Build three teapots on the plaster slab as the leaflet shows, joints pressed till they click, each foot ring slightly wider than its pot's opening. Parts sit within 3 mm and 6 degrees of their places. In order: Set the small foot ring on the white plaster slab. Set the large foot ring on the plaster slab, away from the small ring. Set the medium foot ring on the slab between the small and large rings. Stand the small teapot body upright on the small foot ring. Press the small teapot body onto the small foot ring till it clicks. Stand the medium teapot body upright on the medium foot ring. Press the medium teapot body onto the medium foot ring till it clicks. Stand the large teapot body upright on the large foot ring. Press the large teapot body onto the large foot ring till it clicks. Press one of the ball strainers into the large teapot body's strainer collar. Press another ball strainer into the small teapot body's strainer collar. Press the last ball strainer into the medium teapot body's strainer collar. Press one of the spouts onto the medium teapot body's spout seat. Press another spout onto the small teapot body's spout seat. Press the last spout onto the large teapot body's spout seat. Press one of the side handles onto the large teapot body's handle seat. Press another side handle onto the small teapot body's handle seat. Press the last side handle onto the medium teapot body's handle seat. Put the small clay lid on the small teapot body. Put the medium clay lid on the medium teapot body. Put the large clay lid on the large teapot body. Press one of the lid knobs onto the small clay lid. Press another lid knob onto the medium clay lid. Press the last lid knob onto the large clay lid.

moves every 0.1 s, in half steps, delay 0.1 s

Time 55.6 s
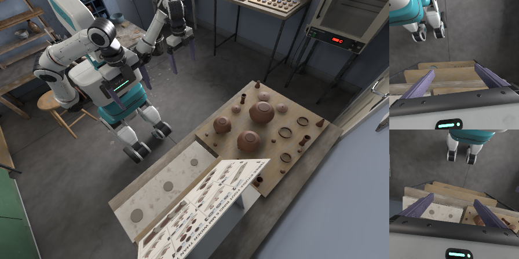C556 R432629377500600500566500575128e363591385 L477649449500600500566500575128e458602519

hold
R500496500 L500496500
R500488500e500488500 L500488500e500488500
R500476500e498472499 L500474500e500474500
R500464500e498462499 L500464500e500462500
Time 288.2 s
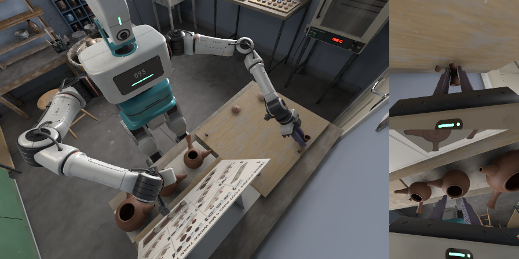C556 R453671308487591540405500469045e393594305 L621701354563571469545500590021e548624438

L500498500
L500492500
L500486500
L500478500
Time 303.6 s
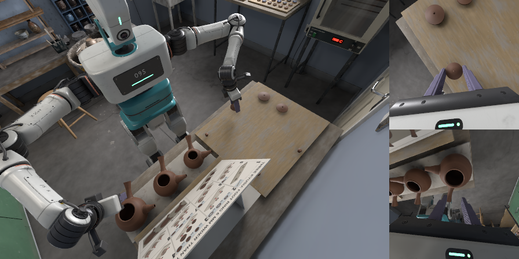C556 R417662286486590540406500467045e367593304 L542692409525597507527499404053e545617476

L442464422500524500500e520482406
L440468421500526500500
L440470421500526500500
L438472420499524502500
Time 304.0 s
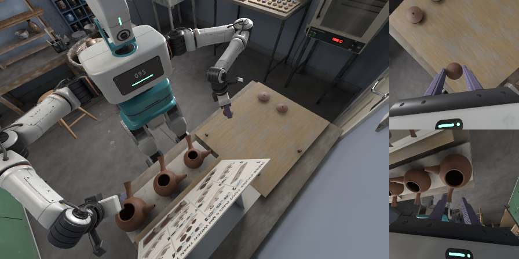C556 R417662285486590540406500467045e367593304 L530684392526596503508501400053e549613455

L439474418499524502500
L439476418499526502500
L438480420498526499500e479480408
L438482420498526499500
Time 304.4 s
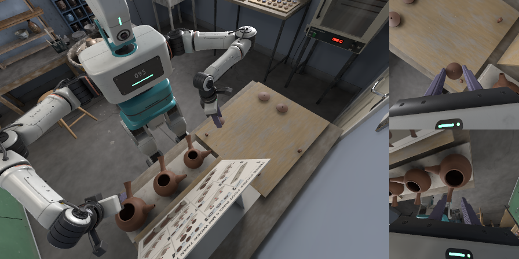C556 R417662285486591540406500467045e367593304 L518679377526597499492501400053e548610433

L436482419499526502500
L437484418499524502500
L437486418498524499500
L437490418498526499500
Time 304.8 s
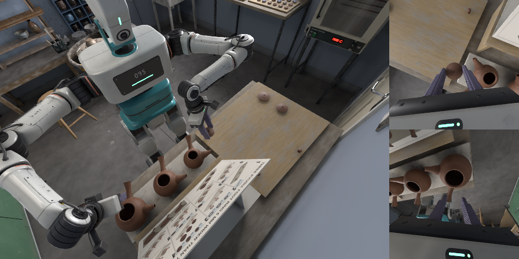C556 R417662285486591540406500467045e367593304 L503674357525597494471501404053e540607413

L437496418499526502500
L440504421499524502500
L453516440497520501500
L469522461497514501500
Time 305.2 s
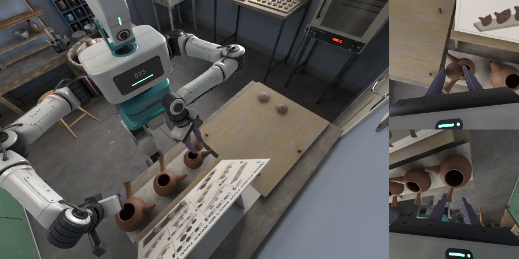C556 R417662285486590540406500467045e367593304 L489673339523597490453501412053e529607397

L486516482497508501500
hold
hold
L502500501
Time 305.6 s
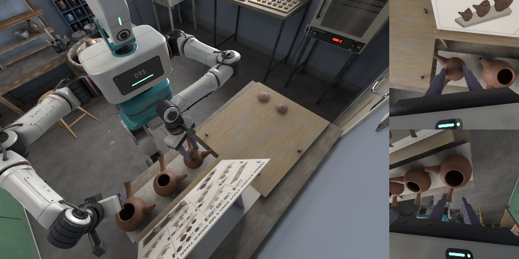C556 R417662285486590540406500467045e367593304 L485676334522597487447500415053e525609393

L501502498503500499500
L501504498512500493500
L502508501520500485500
L500508500514500489500
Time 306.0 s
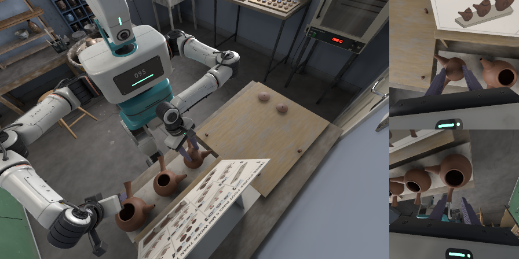C556 R417662286486590540406500467045e367593304 L485677333524597491447505415053e523609392

L500510500
L502510501
L500508500
L498506499494500504500
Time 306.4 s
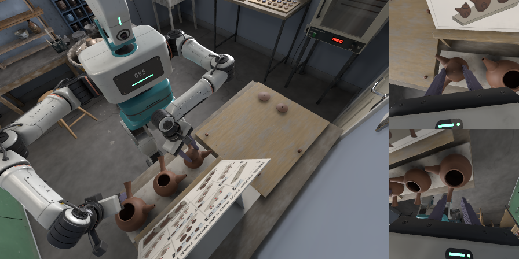C556 R417662286486590540406500467045e367593304 L485679333528596497448513416053e520609388

L500506500488500507500
L502508501487500509500
L500510500489500508500
L500508500494500504500
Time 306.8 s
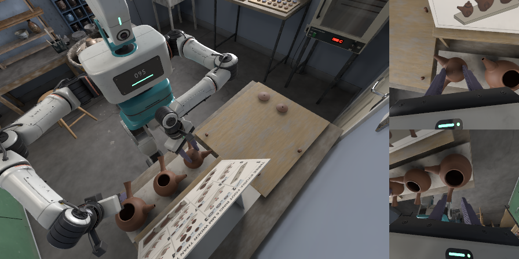C556 R417662286486590540406501467045e367593304 L485680333524596489447504415053e524611392

hold
hold
L500504500
L502502501500500500511
L502500501
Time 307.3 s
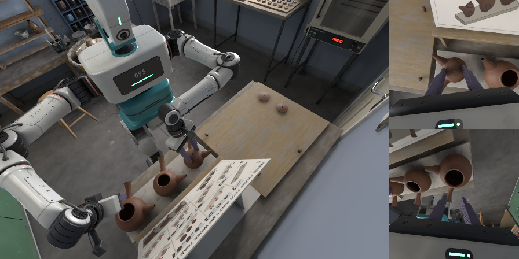C556 R417662286486590540406501467045e367593304 L485681333522597486447500415053e525611393

hold
hold
hold
hold
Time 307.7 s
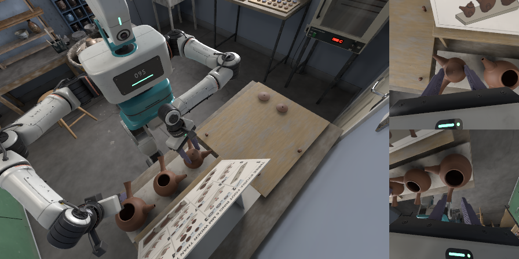C556 R417662285486590540406501467045e367593304 L485681333522597487447500415064e526611393

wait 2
L497490501
L497478501
L496468503
L501462507500498500515
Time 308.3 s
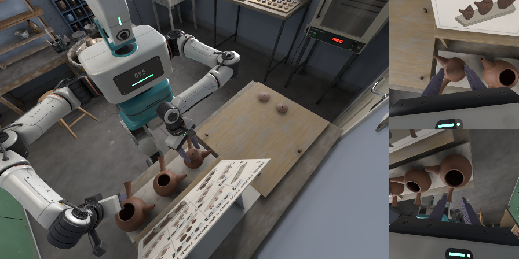C556 R417662285486590540406501467045e367593304 L485678334522597487447501415064e525610393

L533462524500494500500
L568468543500490500500e547476555
L589480555500484500500
L594492559502482501500
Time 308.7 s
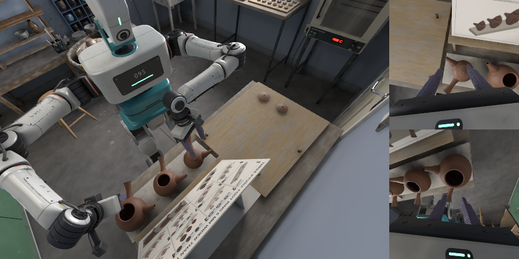C556 R417662285486590540406501467045e367593304 L495670340523596487452500412079e531605400

L595500557502482501500
L595504557500480500500
L595508557500480500500
L595508557501482498500
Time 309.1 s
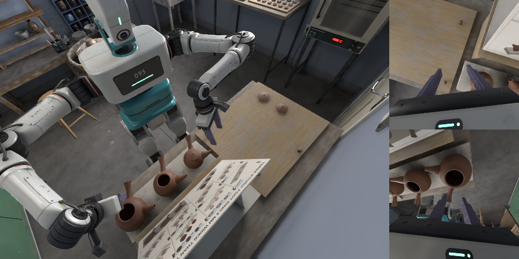C556 R417662285486590540406501467045e367593304 L515670353524597490465499406079e542606418

L594510559503482499500
L594512559503480499500
L595512557500480500500
L595512557500480500500e509506579
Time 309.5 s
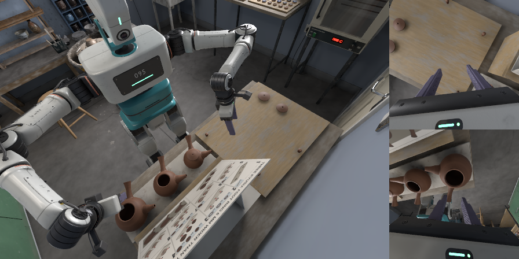C556 R417662285486590540406501467045e367593304 L536672366525597495479500402079e548609436

L595514557501482498500e504504568
L594514555501482498500e501508564
L593516557500480500500e498510561
L593516557500480500500
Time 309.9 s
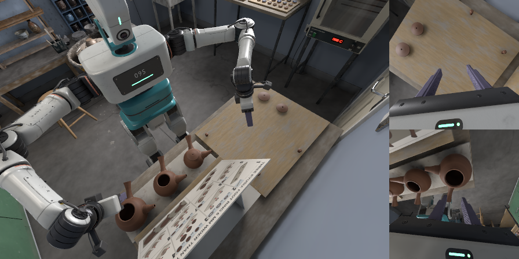C556 R417662285486590540406501467045e367593304 L556676379525597498493500400079e549611453

L593518557501482498500
L593520557501482498500
L593520557500480500500
L594520555500480500500
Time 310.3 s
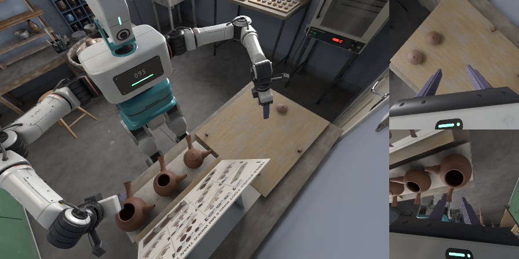C556 R417662285486590540406501467045e367593304 L577680391525597502508500400079e548613463

L592524554499482497500
L591528556499482497500
L589532555501482498500
L585534550501482498500e503504495
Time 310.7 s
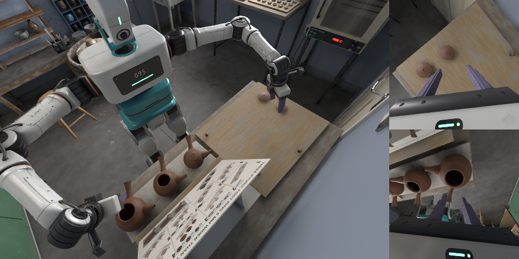C556 R417662286486590540406501467045e367593304 L597685404524597505522500402079e547615467

L564536539501484498500e503502488
L542532524499490497500
L519520511
L505506503500498500500
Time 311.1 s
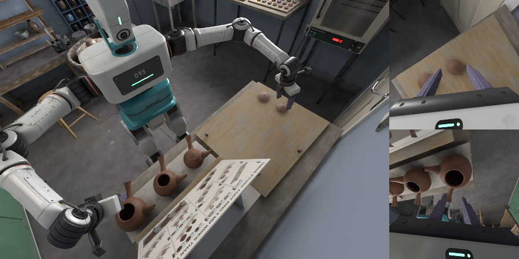C556 R417662285486590540406501467045e367593304 L609693412524597508531500405079e548616465

hold
hold
hold
hold
L505518498
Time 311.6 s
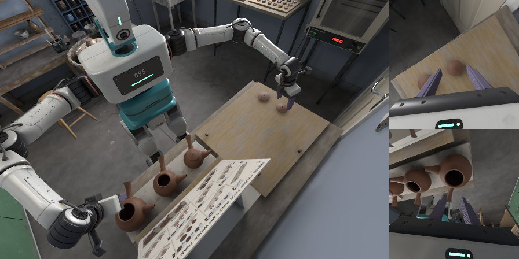C556 R417662285486590540406501467045e367593304 L609693412524597508532500405079e548617465

L508536497501500498500
L505542498
L504534500
L504526502498500499500
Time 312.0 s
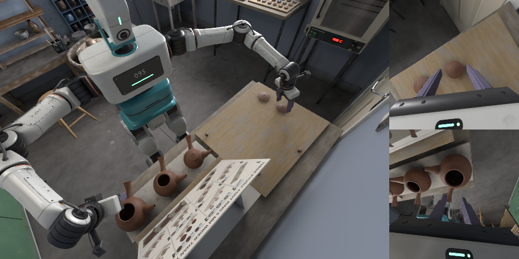C556 R417662285486590540406500467045e367593304 L611699411525597509532500405079e548619463

L502520501
hold
L500502500
L500500500500500500460
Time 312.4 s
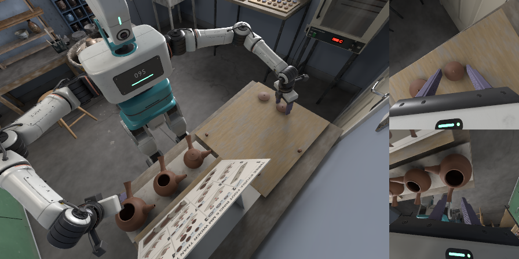C556 R417662285486590540406501467045e367593304 L611703411525596508532500405079e548620463

L500500500500500500460
L500500500500500500460
hold
L500500500500500500460
L500500500500500500490
